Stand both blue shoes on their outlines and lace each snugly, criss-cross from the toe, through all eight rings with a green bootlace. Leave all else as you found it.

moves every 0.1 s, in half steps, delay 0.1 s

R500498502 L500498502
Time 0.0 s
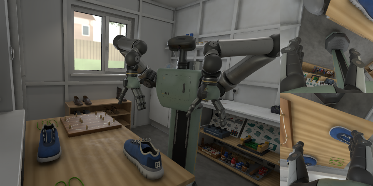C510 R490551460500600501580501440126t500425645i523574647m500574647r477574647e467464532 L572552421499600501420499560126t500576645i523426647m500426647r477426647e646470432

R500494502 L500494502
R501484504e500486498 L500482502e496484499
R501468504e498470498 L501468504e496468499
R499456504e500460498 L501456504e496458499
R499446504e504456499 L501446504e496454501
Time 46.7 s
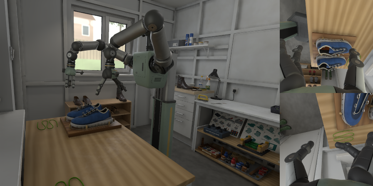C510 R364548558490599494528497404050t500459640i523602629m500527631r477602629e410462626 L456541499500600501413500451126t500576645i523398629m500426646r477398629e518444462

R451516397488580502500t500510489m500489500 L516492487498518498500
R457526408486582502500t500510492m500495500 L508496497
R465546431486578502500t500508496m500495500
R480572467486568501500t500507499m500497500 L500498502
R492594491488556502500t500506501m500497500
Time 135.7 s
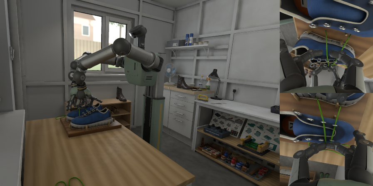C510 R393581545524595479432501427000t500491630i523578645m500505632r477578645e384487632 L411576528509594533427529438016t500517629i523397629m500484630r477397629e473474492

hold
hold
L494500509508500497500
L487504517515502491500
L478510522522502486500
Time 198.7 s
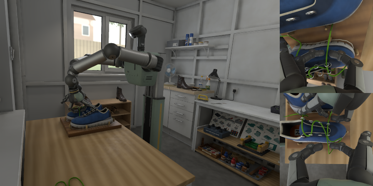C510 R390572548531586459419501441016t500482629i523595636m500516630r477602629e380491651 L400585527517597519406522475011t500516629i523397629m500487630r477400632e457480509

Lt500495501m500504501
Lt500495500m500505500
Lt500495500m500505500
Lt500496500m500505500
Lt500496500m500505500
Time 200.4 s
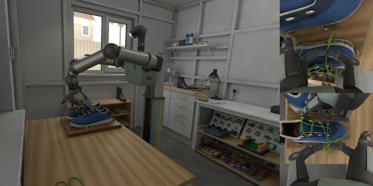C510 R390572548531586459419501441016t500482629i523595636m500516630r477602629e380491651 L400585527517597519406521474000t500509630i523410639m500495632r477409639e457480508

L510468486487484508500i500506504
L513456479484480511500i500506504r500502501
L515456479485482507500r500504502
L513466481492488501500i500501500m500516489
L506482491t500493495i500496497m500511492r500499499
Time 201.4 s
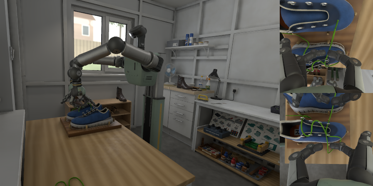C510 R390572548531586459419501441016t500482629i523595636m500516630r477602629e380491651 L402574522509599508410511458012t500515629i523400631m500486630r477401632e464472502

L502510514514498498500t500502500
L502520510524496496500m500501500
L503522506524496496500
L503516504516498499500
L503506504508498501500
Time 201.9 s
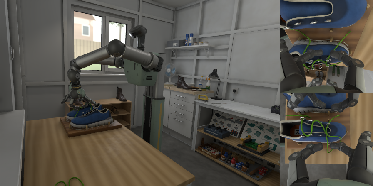C510 R390572548531586459419501441016t500482629i523595636m500516630r477602629e380491651 L402579524511597523412520458016t500518629i523398629m500484630r477398630e465478499

L503500504504500499500
hold
hold
hold
hold
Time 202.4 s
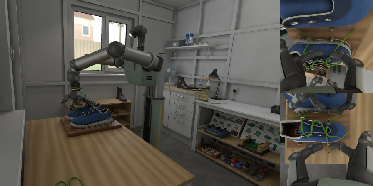C510 R390572548531586459419501441016t500482629i523595636m500516630r477602629e380491651 L402579525511596526412522458016t500518629i523398629m500485630r477398630e465478499

L499500504498508500500
L494502509498518500500
L486504515498528500500
L483504517498534500500
L481504518498536500500
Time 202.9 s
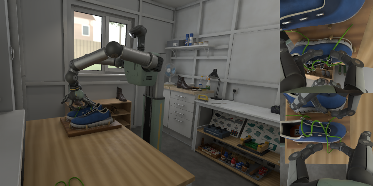C510 R390572548531586459419501441016t500482629i523595636m500516630r477602629e380491651 L399580528517596521405521479016t500518629i523397629m500485630r477398630e459478507

L483506517498534498500t500498500m500501500
L490512514498522500500i500501501m500502499
L500516510500512500500t500497499i500504503m500505498r500501501e485528517
L505512503t500499500i500500499m500501500r500499499e491524508
L504504499t500498499i500501501m500503499r500501500
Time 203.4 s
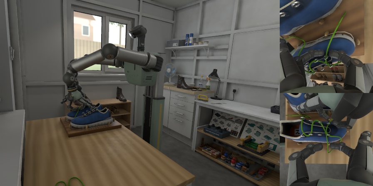C510 R390572548531586459419501441016t500482629i523595636m500516630r477602629e380491651 L397583530520596518403522493011t500516628i523400631m500488629r477399631e453481515

Lt500500501i500497498m500498502r500499498
Lm500500501
Lt500496500m500503501
Lt500495500m500505500
Lt500495500
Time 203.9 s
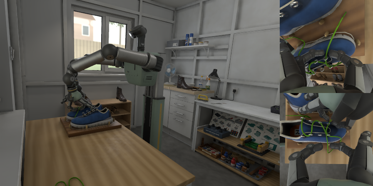C510 R390572548531586459419501441016t500482629i523595636m500516630r477602629e380491651 L397583530520596518403522493005t500512629i523397629m500490630r477402633e453481515

Lt500496500m500505500
Lt500496500m500505500
Lt500496500m500505500
Lt500496500m500505500
Lt500495499m500506499
Lt500499498m500502498
Lt500495496i500501501m500508494r500497497
Lt500492494i500505504m500513491r500501500
Lt500489493i500508507m500516489r500503503
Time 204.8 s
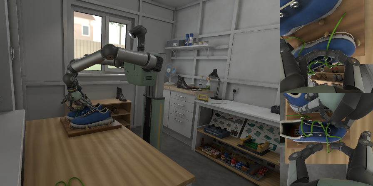C510 R390572548531586459419501441016t500482629i523595636m500516630r477602629e380491651 L397583530520596518403522493000t500509630i523399630m500494631r477403634e453481515

Lr500505503
Li500506505r500504503
Li500507505r500504503
Lr500507504
R504502497500498500500 L504486499500496502500i500504503r500504502
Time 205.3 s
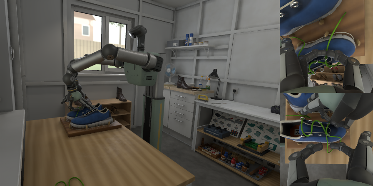C510 R390572548531586459419501441016t500482629i523595636m500516630r477602629e380491651 L397583530520596518403522493000t500508630i523409639m500494631r477410639e453481515

R506506497498494498500 L504472499503490504500i500504502r500502501
R507508495498492498500 L506452497507482507500r500504502
R509510494498492498500 L508436497510474508500i500502501r500506503
R509510492498492498500 L507428495510472508500i500504502r500505503
R509512494498490498500 L509428492510472508500i500505503r500504502
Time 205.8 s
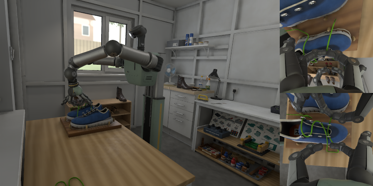C510 R391575547535584459423501436016t500482629i523595636m500516630r477602629e381493649 L397570529510596526404517477000t500508630i523413641m500494631r477417643e462475503

R507512495498490498500 L517442481508478509500r500504502
R507510495498490498500 L528462462503486506500i500504502r500502501
R507510495498492498500 L540476442499490504500r500502501
R505508495498494498500 L549484424492492503500r500502500
L556488415482492503500i500502500
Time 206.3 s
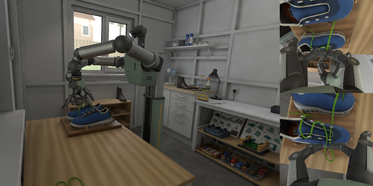C510 R392578545540583461429501429016t500482629i523595636m500516630r477602629e381495646 L406560514500596526408510462000t500508630i523419644m500494631r477422645e478470490

R504500499 L556492417474494503500r500502500
L554492415466494502500i500502501e540470487
L550494418462494501500i500502501
L549494420462494501500
L550494418462494501500
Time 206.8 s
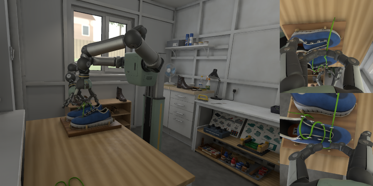C510 R393578545540583460429501429016t500482629i523595636m500516630r477602629e381495645 L419559493498600498410497456000t500508630i523422645m500494631r477423645e491463485

L549494422466494502500
L544492427470494501500
L533490445480496502500
L525488461490498500500e516490497
L517488472
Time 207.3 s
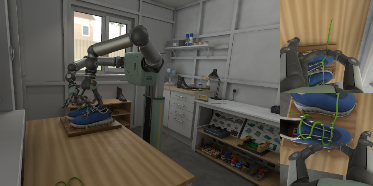C510 R393578545540583461429501429016t500482629i523595636m500516630r477602629e381495645 L429557475497597476412486454000t500508630i523423645m500494631r477423645e499460482

L513490481
L510494490
hold
hold
hold
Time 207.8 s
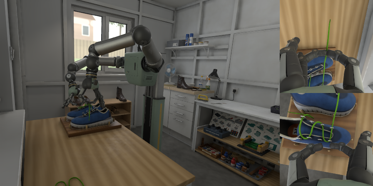C510 R393578545540583461429501429016t500482629i523595636m500516630r477602629e381495645 L431556472497597476412486454000t500508630i523423645m500494631r477423645e501460481

hold
hold
L500498502
hold
hold
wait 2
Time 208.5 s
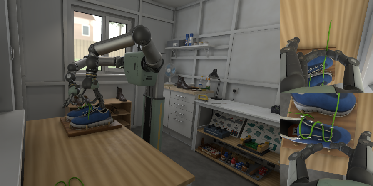C510 R393578545540583461429501429016t500482629i523595636m500516630r477602629e381495645 L430556472497597476412486454000t500508630i523423645m500494631r477423645e501460481

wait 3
R501494504501492504500 L504496497
R499490506500482510500 L507494493
R497482507499466516500 L507494495
R496476511498450525500e512444455
R494468513500436533500 L499496504500492502500
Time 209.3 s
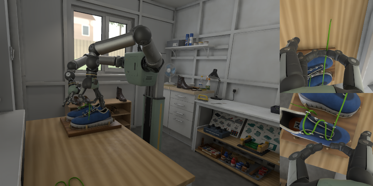C510 R392575547538587470449492414016t500482629i523595636m500516630r477602629e382487640 L431555471497597476412486454000t500508630i523423645m500494631r477423645e502459481

R493464516499426539500 L496496511503482504500
R493462518499420541500 L491496520507464503500
R495464519497418539500e533424457 L485494527509446504500
R495468517492416536500e532430472 L478492536512430508500e460504517
R499476516489416530500 L475490543514420510500e461494521
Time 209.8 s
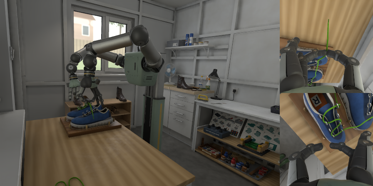C510 R389567551520597488524484404016t500482629i523595636m500516630r477602629e389467630 L428555476502598482437487423000t500508630i523423645m500494631r477423645e496460483

R503484516484414521500 L474488545514412510500e466500516
R505490515480416514500 L476490545514412508500e472500513
R508498513477414506500e496494521 L478496545516412507500e475506511
R510502508476414500500e488514523 L477496543515412505500e480512504
R512508508475414494500e483528517 L479498542515410503500e483512505
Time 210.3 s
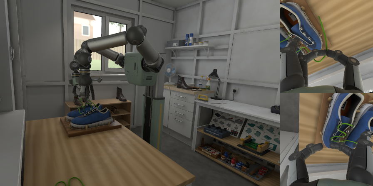C510 R390565554520597484586475456016t500482629i523595636m500516630r477602629e390461635 L421553488503600499515499401000t500508630i523423645m500494631r477423645e491461486

R513510506476418490500e485532507 L479500542514410501500e486514501
R515514505478422490500e490528492 L483504542516410497500e487524496
R513514502480428491500e494530479 L485506541519412494500e489520496
R513518502482434491500 L487508541519412493500e493522495
R511522502484442493500 L491512538519414491500e498534488
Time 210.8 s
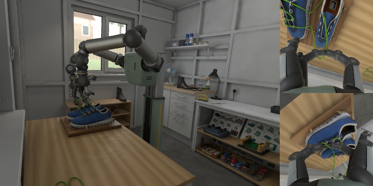C510 R394569555540591486590465526016t500482629i523595636m500516630r477602629e388468634 L416554500501599516583509445000t500508630i523423645m500494631r477423645e489465485

R507530503489452494500e503530461 L491514540522412488500e503544481
R504536501493466497500e503536461 L491516538522416488500e506548479
R504536501498476498500e504532465 L491520538520422488500e511548480
R503528504500486500500e503528473 L489522541517428491500
R503514504500494500500e501520484 L485528541511436494500
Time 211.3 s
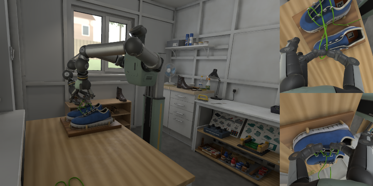C510 R395578555546588495576464554016t500482629i523595636m500516630r477602629e389475625 L412559510492594533598502519000t500508630i523423645m500494631r477423645e492477479

L485532541508448497500e500552490
L486528533504466499500
R500500502500500500500 L490520522502480500500
L496508511500490502500
L501502506
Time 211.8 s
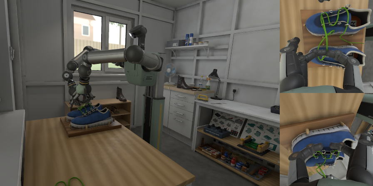C510 R395578555546588495575464555016t500482629i523595636m500516630r477602629e389476625 L408566517484593533588499547000t500508630i523423645m500494631r477423645e492485478

hold
hold
hold
L500502500502510502500
L500508498507518503500
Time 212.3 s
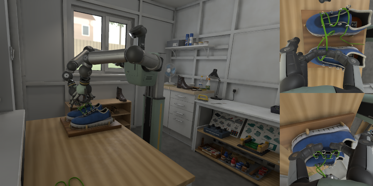C510 R395578555546589495575464555016t500482629i523595636m500516630r477602629e389476625 L408566517484593534590499545000t500508630i523423645m500494631r477423645e492485477

L498514498509526504500
L498516498511532506500
L496518499514534508500
L496518499514532508500
L498518500509524504500
